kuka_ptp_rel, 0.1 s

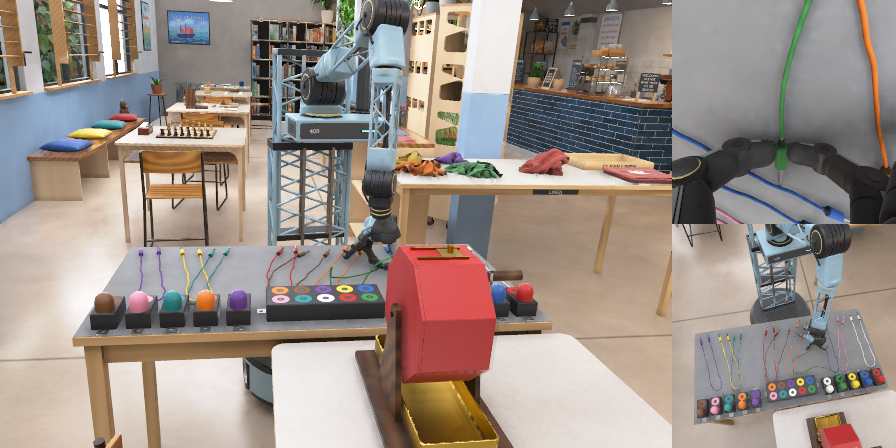R joints -6 59 -6 110 40 21 116, 610 52 3, -10 14 -99, -88 -47 2, 9, tips 0 -20 157, 30 124 158, 0 13 160, -30 125 156. Torso joints 641. Base. Camera 1984 -549 614, -91 29 -31, 30 95 4

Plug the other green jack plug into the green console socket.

GRIP(0.0)
SET_index({index_x 0.0, index_y -1.0, index_z 2.0})
